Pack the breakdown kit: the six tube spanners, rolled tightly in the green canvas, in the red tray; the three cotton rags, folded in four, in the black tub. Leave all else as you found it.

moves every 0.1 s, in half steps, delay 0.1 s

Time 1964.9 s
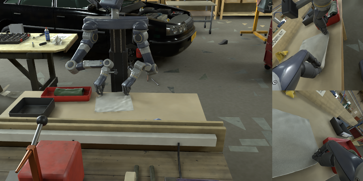C525 R431732715500600500438500422000t517549623i526547625m506552626r490543556l478542551e373691755 L481732713500600500582500557000t515460624i524452625m506453625r490457556l478458551e534712789

R492494503
R492494503
R492494503
R493494502
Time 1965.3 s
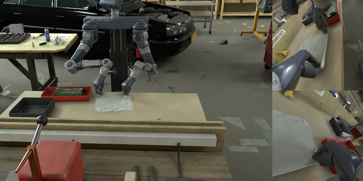C525 R429731716500600500438500422000t517549623i526547625m506552626r490543556l478542551e371691756 L481732713500600500582500557000t515460624i524452625m506453625r490457556l478458551e534712789

R492494500
R490494502
hold
R496498502
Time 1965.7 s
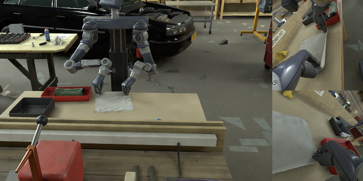C525 R428730716501600500438500422000t517549623i526547625m506551626r490543556l478542551e370691757 L481732713500600500582500557000t515460624i524451625m506453625r490457556l478458551e534712789

hold
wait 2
R493496502t501519490i494490495m499488492r500500501
R492496503500500503500t499501498i497501500m500501497r500500503l500499501
R492498503t498479502i499517501m499516499r500498508l500499505
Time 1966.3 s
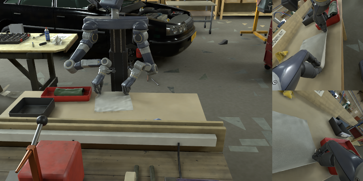C525 R428729716501600500438500422000t518549623i527548625m508552627r490543556l478542551e369690757 L481732713500600500582500557000t515460624i524451625m506453625r490457556l478458551e534712789

Rt497476502i498521500m499518499r500498505l501498505
Rt497469502i499517500m499520500r500499503
Rt498484500i498511500m500510500r500500502l500500502
R501498501t499494500m500503500l500500502
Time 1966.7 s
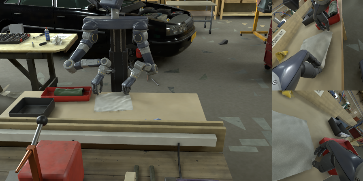C525 R427730716499600500438499422033t515523624i525569626m506572625r490541562l479540556e369690757 L481732713500600500582500557000t515460624i524451625m506453625r490457556l478458551e534712789

Rt500501500m500499500r500500502
Rr500500502l500500502
hold
hold
Rl501499501
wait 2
R497492503500496500500
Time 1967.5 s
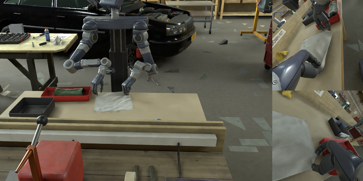C525 R427729716499600500438499422036t515521624i523572626m506573625r490541566l479539560e369690757 L481732713500600500582500557000t515460624i524451625m506453625r490457556l478458551e534712789

R496486504500490500500
R497480506501484499500
R497476506501482499500e477480498
R496476504500480500500e474476498
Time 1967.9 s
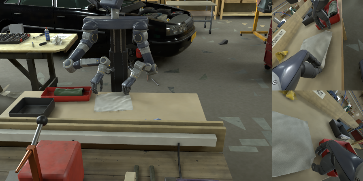C525 R426726717500600500445500416036t515521624i523572626m506573625r490541566l479539560e366687757 L481732713500600500582500557000t515460624i524451625m506453625r490457556l478458551e534712789

R496478504500478500500e473478502
R497484503500474500500e471480508
R499490501499470499500e468478511
R500492503499470499500
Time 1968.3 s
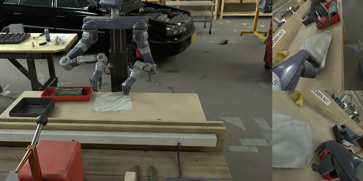C525 R425722717500600500461500408036t515521624i523572626m506573625r490541566l479539560e359682758 L481732713500600500582500557000t515460624i524451625m506453625r490457556l478458551e534712789

R500490503500470500500
R499490501500470500500
R499492501500470500500
R499492501500470500500
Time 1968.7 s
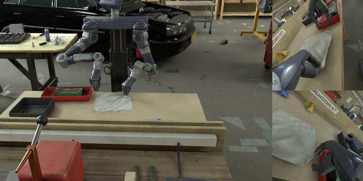C525 R425721717500600500483500401036t515521624i523572626m506573625r490541566l479539560e353678762 L481732713500600500582500557000t515460624i524451625m506453625r490457556l478458551e534712789

R499492501500470500500
R499490501500470500500e468468517
R500490503501470499500e469464515
R500492503500470497500
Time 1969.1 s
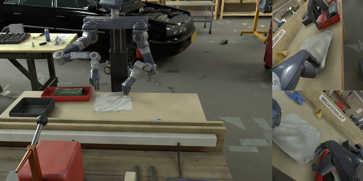C525 R425719717500600500507500400036t515521624i523572626m506573625r490541566l479539560e346671765 L481732713500600500582500557000t515460624i524451625m506453625r490457556l478458551e534712789

R499492501499470499500
R499492501500472500500
R499492501500474500500
R499494501500480500500
